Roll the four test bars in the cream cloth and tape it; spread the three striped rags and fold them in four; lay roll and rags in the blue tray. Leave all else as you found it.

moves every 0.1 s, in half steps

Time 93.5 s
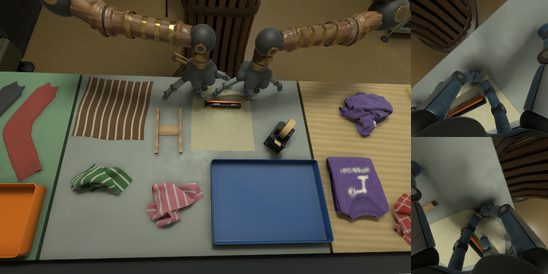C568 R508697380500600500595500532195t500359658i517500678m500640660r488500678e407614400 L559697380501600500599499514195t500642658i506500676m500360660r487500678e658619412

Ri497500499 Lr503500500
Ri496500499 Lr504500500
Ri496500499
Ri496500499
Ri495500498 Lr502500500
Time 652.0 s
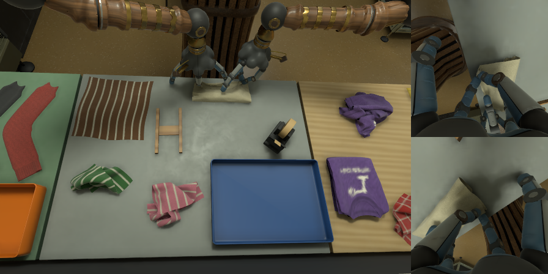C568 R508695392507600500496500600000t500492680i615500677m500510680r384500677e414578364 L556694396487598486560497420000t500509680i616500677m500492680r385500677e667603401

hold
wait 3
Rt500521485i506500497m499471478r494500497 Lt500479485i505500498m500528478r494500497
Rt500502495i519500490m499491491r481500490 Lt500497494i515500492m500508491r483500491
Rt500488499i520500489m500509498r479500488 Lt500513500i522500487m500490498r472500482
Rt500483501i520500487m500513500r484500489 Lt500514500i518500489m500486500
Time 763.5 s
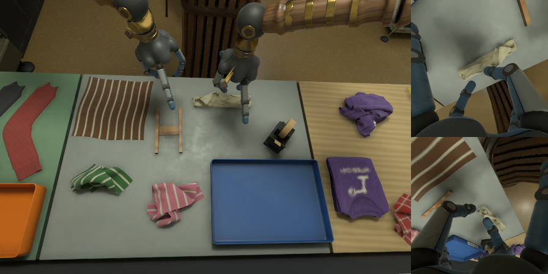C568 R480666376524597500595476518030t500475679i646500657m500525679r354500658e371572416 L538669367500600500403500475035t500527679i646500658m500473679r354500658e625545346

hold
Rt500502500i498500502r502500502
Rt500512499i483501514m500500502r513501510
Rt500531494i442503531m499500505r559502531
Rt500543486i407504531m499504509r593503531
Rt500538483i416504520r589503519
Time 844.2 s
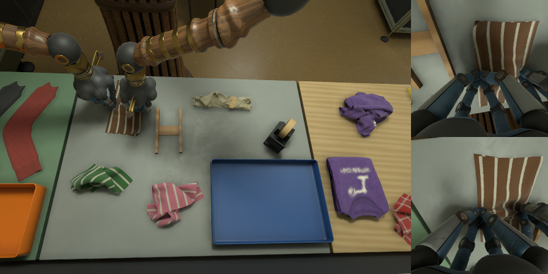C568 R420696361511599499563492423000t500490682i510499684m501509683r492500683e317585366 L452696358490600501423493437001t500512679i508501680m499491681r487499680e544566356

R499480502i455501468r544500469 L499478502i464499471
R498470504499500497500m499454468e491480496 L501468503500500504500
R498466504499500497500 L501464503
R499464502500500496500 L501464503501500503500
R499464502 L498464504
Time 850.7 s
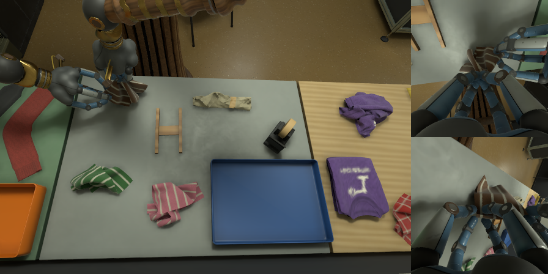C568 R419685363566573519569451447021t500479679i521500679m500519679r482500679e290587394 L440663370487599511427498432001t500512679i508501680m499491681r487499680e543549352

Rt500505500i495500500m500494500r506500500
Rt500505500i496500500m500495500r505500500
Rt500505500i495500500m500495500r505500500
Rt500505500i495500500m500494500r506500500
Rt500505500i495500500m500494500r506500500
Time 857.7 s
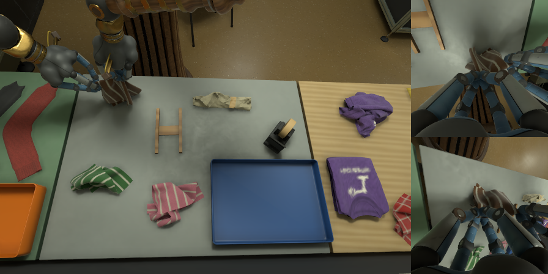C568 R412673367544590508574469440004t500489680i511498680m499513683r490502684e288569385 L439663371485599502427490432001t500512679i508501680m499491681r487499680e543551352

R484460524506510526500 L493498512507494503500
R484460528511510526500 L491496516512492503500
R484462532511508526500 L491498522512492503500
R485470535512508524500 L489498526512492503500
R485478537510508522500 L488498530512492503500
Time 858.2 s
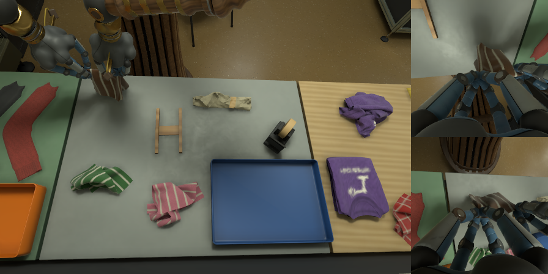C568 R406664374523596512573491432004t500489680i511498680m499513683r490502684e292561377 L436662376482598511433496426001t500512679i508501680m499491681r487499680e543554353

R482488542512506514500 L484500534512496503500
R479498545513504505500 L479500539510502502500
R473502549512502503500e482494516 L475500544511504500500
R471502553513502501500e481492520 L471500549513504501500
R472502551513502501500 L473502549511502500500
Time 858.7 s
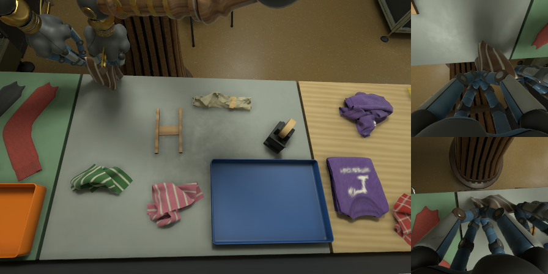C568 R399663387520596522570501429004t500489680i511498680m499513683r490502684e289559380 L430663388481596522432503427001t500512679i508501680m499491681r487499680e539559351

R478500547511502500500 L477502545508502501500
R483500541508502501500 L481500540508502501500
R487500531 L485500531506502500500
R493500517504500502500 L493500517
hold
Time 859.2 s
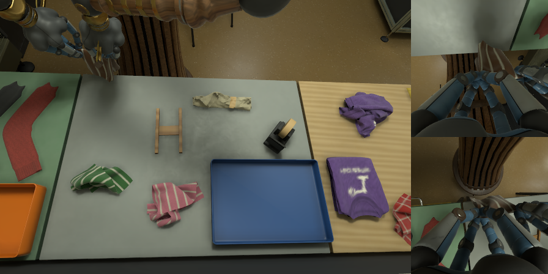C568 R395663395520594526570505428004t500489680i511498680m499513683r490502684e285559385 L425663395481595527431507428001t500512679i508501680m499491681r487499680e533563350

hold
hold
hold
hold
hold
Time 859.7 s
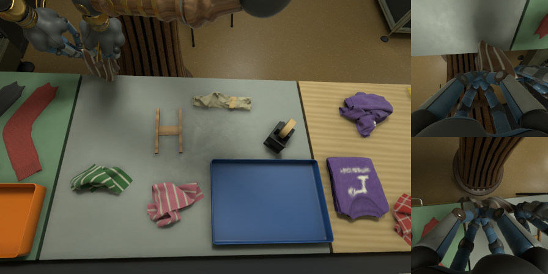C568 R395663395519594527570506428004t500489680i511498680m499513683r490502684e285559384 L425663395481595527431507428001t500512679i508501680m499491681r488499680e533563350

hold
hold
hold
hold
hold
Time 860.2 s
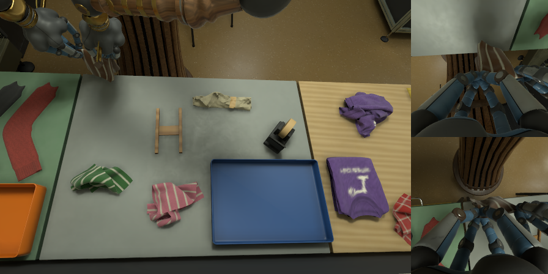C568 R395663395519594527570506429004t500489680i511498680m499513683r490502684e285559384 L425663395481595527431507428001t500512679i508501680m499491681r488499680e533563350

hold
hold
hold
hold
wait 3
R501498503498500504500 L501498503499500497500
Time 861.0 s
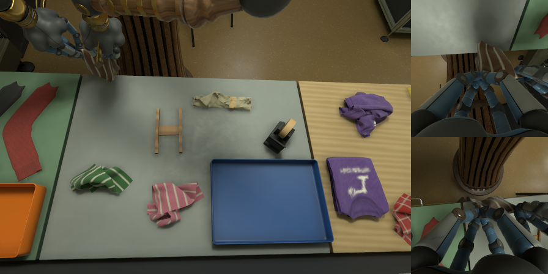C568 R395663395519594527570506428004t500489680i511498680m499513683r490502684e285559384 L425663395482595527431507428001t500512679i508501680m499491681r488499680e533563350

R502496501497498507500 L502496501499500493500
R503494499496498509500 L500494500498502490500
R503494499495498511500 L500494500496504490500
R503496499496498509500 L501496498496504490500
R502496501497498507500 L501496498497502492500
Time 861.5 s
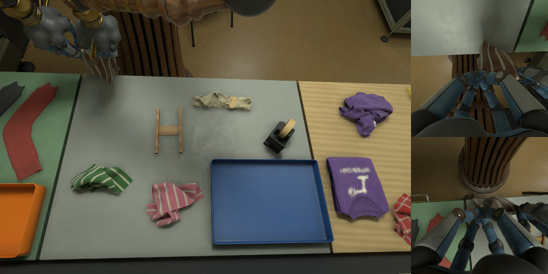C568 R395663394511597524570509430004t500489680i511498680m499513683r490502684e290558379 L425662394491597524430511429001t500512679i508501680m499491681r488499680e526560347

hold
R503498503
L503500503
hold
hold
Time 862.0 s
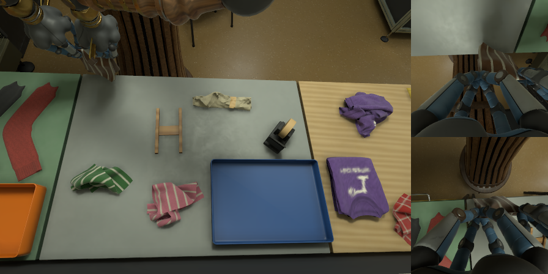C568 R395662394510597523571510430004t500489680i511498680m499513683r490502684e291558377 L425662394491597524430511429001t500512679i508501680m499491681r488499680e524560346

hold
hold
hold
hold
L504500502
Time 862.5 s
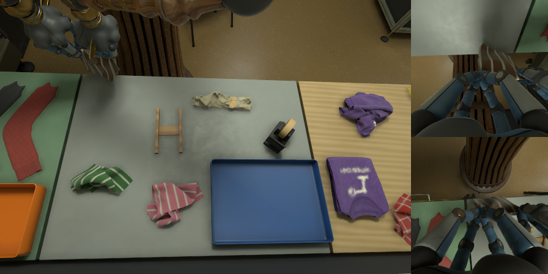C568 R395662394510597523571510430004t500489680i511498680m499513683r490502684e291558377 L425662394491597524430511429001t500512679i508501680m499491681r488499680e524560346

hold
hold
hold
hold
hold
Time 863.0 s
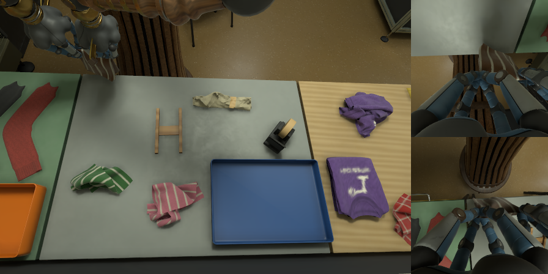C568 R395662394510597523571510430004t500489680i511498680m499513683r490502684e291558377 L426662394491597524430511429001t500512679i508501680m499491681r488499680e525560346

hold
hold
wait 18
R501504498502500501500 L503504499
R500510494 L500510496503500499500
R500516489502500501500 L500514489
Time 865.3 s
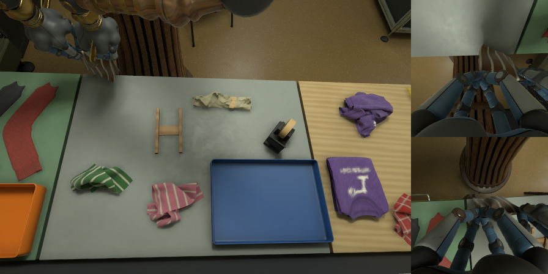C568 R395664393510596524571511430004t500489680i511498680m499513683r490502684e291558377 L425664393492596525430512429001t500512679i508501680m499491681r488499680e524561347

R500518485504500502500 L501518487502500501500
R501520483 L501520483504500502500
R501520481504500502500 L501520481e502504501
R500522478504500500500 L503522477504500500500
R502522475504500500500e511504489 L502522475504498500500
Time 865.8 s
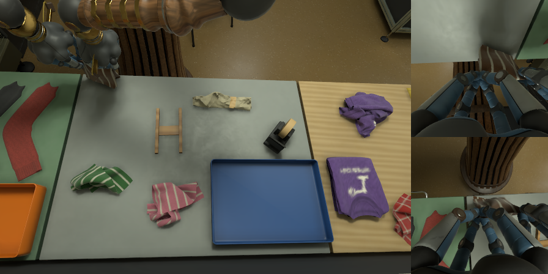C568 R394670387509595528571514430004t500489680i511498680m499513683r490502684e293561376 L425670387492595529430515430001t500512679i508501680m499491681r488499680e525563347

R502522470506500500500e514504486 L502524470506498500500
R503524467506500500500e517508485 L503526467506498500500
R503526467504500500500 L503526467504498500500
R503524467504500500500 L503524467504498500500
R502524468506500500500 L502524468504498500500
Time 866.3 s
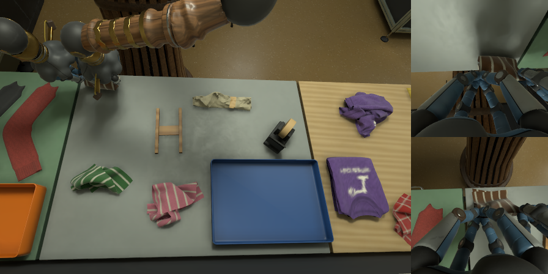C568 R395677378509594534571518432004t500489680i511498680m499513683r490502684e297563373 L425677378491594534431519430001t500512679i508501680m499491681r488499680e525567348

R502524470506500500500 L502524470504498500500
R501524472504500500500 L503526473504498500500
R501526472504500500500 L503526471504498500500
R503526473504500500500 L503526473504498500500
R503524473504500500500 L501524472505498498500e488516502
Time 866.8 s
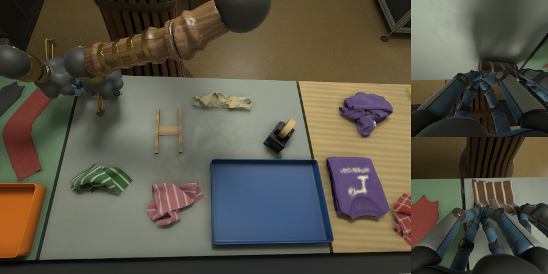C568 R395684371510592539571521433004t500489680i511498680m499513683r490502684e301569371 L425683371491592538433523430001t500512679i508501680m499491681r488499680e525572350

R502522475504500502500 L502522475505498498500e487516501
R502520475504500502500 L502522475504498500500e488518504
R501518477504500500500 L501520477504498500500e490518504
R501518477504500500500 L501518477504496500500e488518504
R503518477504500500500 L501518477504496500500e488518504
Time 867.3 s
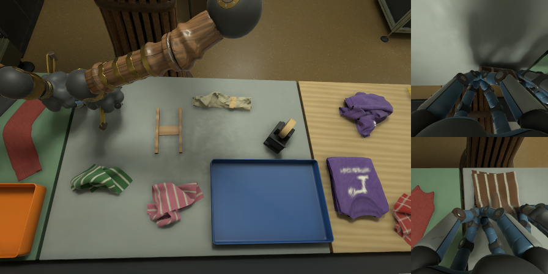C568 R395690363509589544571525434004t500489680i511498680m499513683r490502684e306573368 L425690363491590544435528430001t500512679i508501680m499491681r488499680e522576350

R504516476504500500500 L503518477504498500500e486518503
R502516479504500502500 L503516477504498500500
R501514483504500502500 L501514481504498500500
R502510486504500500500 L502510486503498499500
R500506489 L501506492503498499500
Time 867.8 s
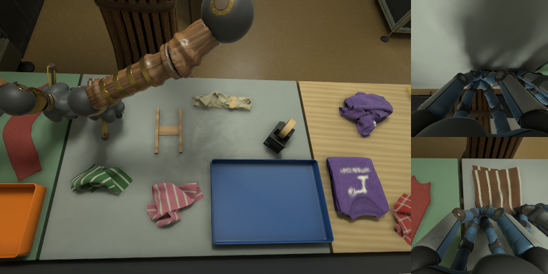C568 R395694357510587548571528435004t500489680i511498680m499513683r490502684e310577367 L426694358491587548436532430001t500512679i508501680m499491681r488499680e519580351

R502502496 L502502496
hold
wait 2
Rt500523484i468502476m501463474r540498473 Lt500478485i469499475m501534475r532501476
R499498502t500504494i488502489m501482485r518498486 Lt500495494i489499489m501513488r513501489
Rt500489499i514502500m501507495r491498495 Lt500512500i513499498m501488497r489501499
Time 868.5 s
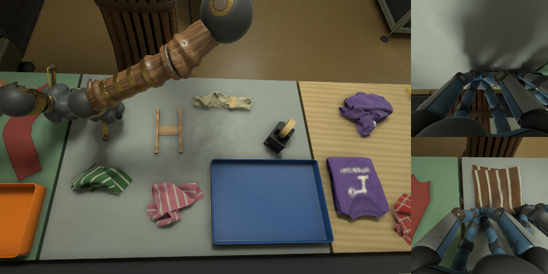C568 R395694357509587548571528435005t500488679i511498679m499513682r490502683e311577366 L426694357491587548437532430001t500512679i508501679m499491680r487499679e518581351

Rt500483499i521502501m501517498r481498496 Lt500517500i521499501m501479500r482501500
Rt500480502i521503502m501521500r477498498 L504498502t500517501i520499501m500480501r481501501
Rt500489500i512501500m500514500r483499500 Lt500509500r489500501
Rt500497500i503500500m500505500r493500500 Li505500500m500495500
Rt500501500m500499500r499500500
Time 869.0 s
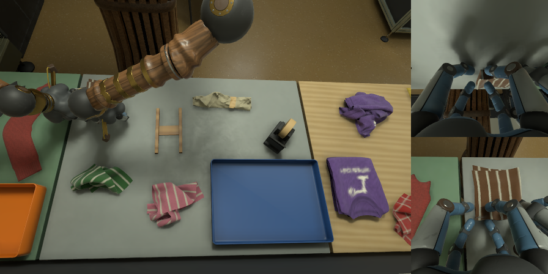C568 R395694357509587548571528435042t500469679i531500679m500531679r469500678e310577367 L426694357491587548437532430040t500530678i529500679m500470679r470500678e519581351

R500498500i499500500m500499500r501500500 Lt500499500
R497498501t500501500i499500500 L504498502
R496498500 L506498500
R496498500 L508498501
R496498500e505494493 L508498501
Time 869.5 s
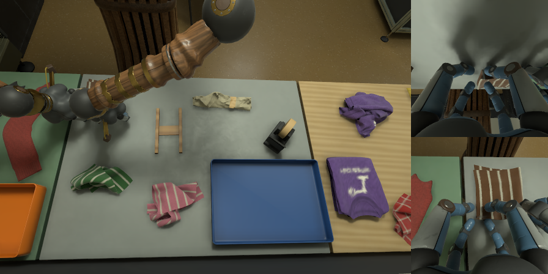C568 R394694357510587548571528435040t500470679i530500679m500530679r470500678e310577367 L427694357491587548437532430039t500529678i530500679m500470679r470500678e519581352

R496496500e505494493 L509496499
R494492498 L510494498
R493488497496500500500 L510488496496500498500
R490480492493500501500 L512480492494500500500
R490472487493500501500 L514472488493500501500e514474493
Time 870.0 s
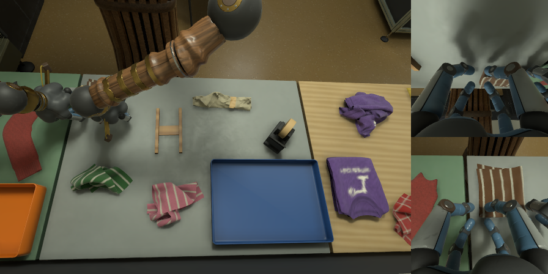C568 R391691355509589545571526434040t500470679i530500679m500530679r470500678e308574367 L429691355491589545437530429039t500529678i530500679m500470679r470500678e522578351

R490468483494500500500 L517468485494500500500
R490466483494500500500 L520464484494500500500
R488464482491500501500 L525464482491502501500
R485464483485500500500 L533464483484504502500
R484464482479500498500e471460512 L543464481480506502500e545450501
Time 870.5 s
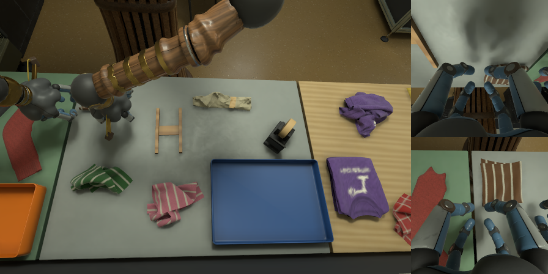C568 R387682349509593535571519432040t500470679i530500679m500530679r470500678e302566368 L436682350491593535435521427039t500529678i530500679m500470679r470500678e530569350

R482460482477500499500 L556462480477506503500e553446507
R481460479477502499500 L565460479478506502500e562444513
R481460477479502498500 L569460481480504502500
R481462479481500499500 L567462480481504503500
R482466480483500499500 L567466480482504501500
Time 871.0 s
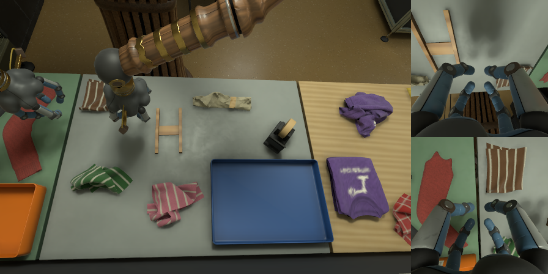C568 R382672342511598516571504429040t500470679i530500679m500530679r470500678e293555374 L453671343490598516431505427039t500529678i530500679m500470679r470500678e547554355

R485472483487500499500 L559472483487504501500e545460521
R489478489491500501500 L547478487491502501500e535472519
R492484492494500500500 L531484493494502500500e524486514
L514492497e506492502
L504498502e495498496
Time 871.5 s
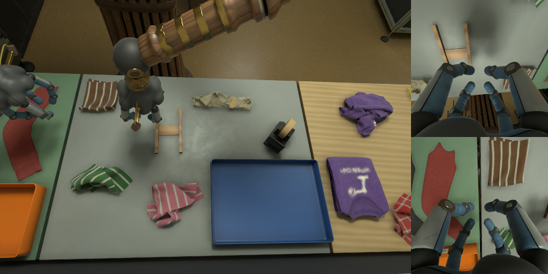C568 R380668339511599510571499429040t500470679i530500679m500530679r470500678e290551377 L462667340490599510430500429039t500529678i530500679m500470679r470500678e557547359

hold
hold
hold
R512500486499506502500t500497500i503500500m500503500r497500500 L497502477t500504500i504500500m500496500r497500500
R522502468498512504500t500495500i505500500m500505500r495500500 L493502449498500499500
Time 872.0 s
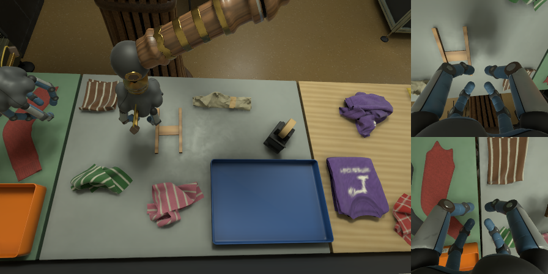C568 R381668337511599509568499427043t500469679i531500679m500531679r469500678e291551376 L461668336490599510430500429043t500531678i531500679m500469679r469500678e556547359

R530504454498516506500e540508460 L491506429497500497500r497500500
R534508445496520505500e546510458 L489510417496498494500
R538510440495526507500 L486512410493498495500
R541512439495530507500 L485512407492500494500
R543512438494532508500 L484514409490500492500e438516472
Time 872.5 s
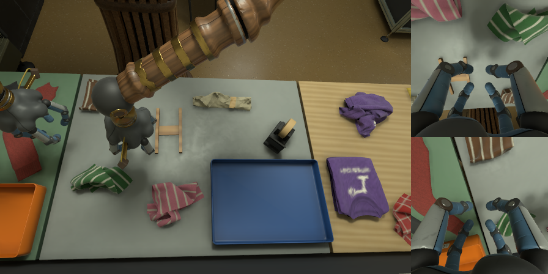C568 R390671320507600505550501413050t500465679i535500679m500535679r465500678e302555365 L458671312495600506430501428047t500533678i533500679m500466679r466500679e544551353

R541514439494534508500 L484516413490498492500e435516473
R540516445492534508500 L482518423490498494500e438518476
R538520451492534508500 L483522437492500494500e439520479
R536526456495528507500 L482528449493500495500
R534536460498520504500e561532473 L483538458
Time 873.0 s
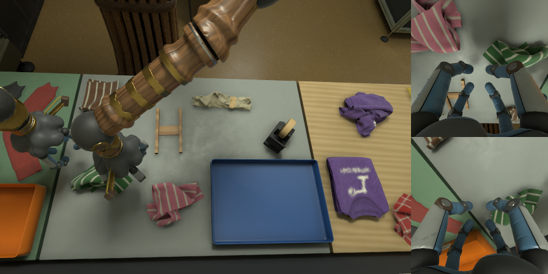C568 R400676307501600501524500403050t500465679i535500679m500535679r465500678e318561356 L454677294500600501431501428047t500533678i533500679m500466679r466500679e528555347

R532548464499516502500e561538478 L483548463
R531554467497518501500e559544483 L485556468
R525552476497520501500e550544490 L486552477496500498500
R517544485498518499500e536536496 L488544486
R507534494498510499500 L493534495
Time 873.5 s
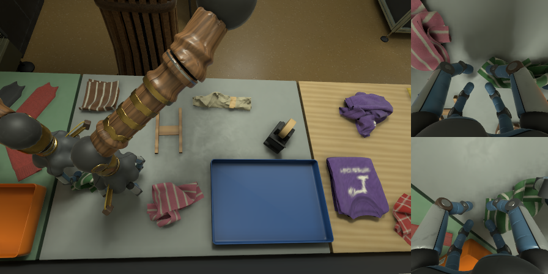C568 R407691298500600501506501400050t500465679i535500679m500535679r465500678e331571352 L449692286502600500431501427047t500533678i533500679m500466679r466500679e516566346

R502526501 L497524501
R499522502 L498518504
R501518503 L499516502
R501514503 L499512502
R500508500 L501508503
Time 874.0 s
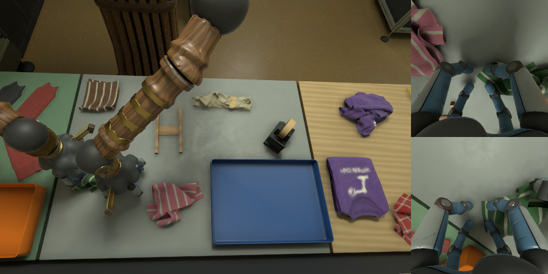C568 R407696298500600500506500400050t500465679i535500679m500535679r465500678e333575353 L449696286502600500431501427047t500533678i533500679m500466679r466500679e513571347

hold
R501500503
Rm500501501
hold
Lr499501501
Rm500502501
L499498502
hold
L498498504r499500501
